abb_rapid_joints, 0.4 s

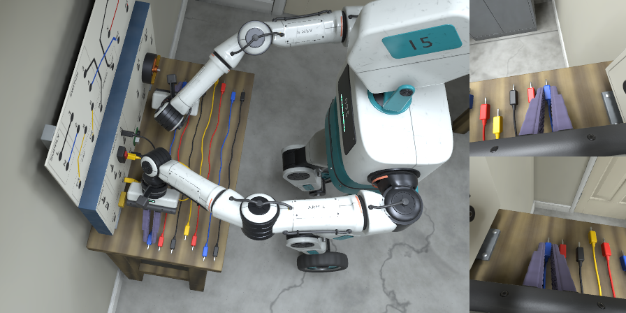R joints 86 -2 -122 44 -96 103 -35, 542 -227 20, -13 -71 -69, -98 17 0, 12. L joints 86 6 -111 44 -108 89 -58, 626 238 18, 10 55 -83, 98 -18 0, 12. Torso joints 326. Camera 503 537 1464, -7 -35 -93, -100 1 7
T_ROB_R: MoveAbsJ [85.7,-1.8,-121.6,43.7,-96.2,103.5,-35.1], vmax, fine, tool0;
T_ROB_R: g_MoveTo 11.8;
T_ROB_L: MoveAbsJ [85.7,5.9,-110.7,44.3,-107.5,89.2,-58.2], vmax, fine, tool0;
T_ROB_L: g_MoveTo 11.8;
Set_torso [326.1];

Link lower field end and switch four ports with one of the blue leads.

T_ROB_R: MoveAbsJ [90.6,1.8,-120.4,55.7,-95.5,105.3,-31.3], vmax, fine, tool0;
T_ROB_R: g_MoveTo 0.0;
T_ROB_L: MoveAbsJ [89.2,11.0,-109.4,52.8,-107.3,88.6,-57.5], vmax, fine, tool0;
T_ROB_L: g_MoveTo 0.0;
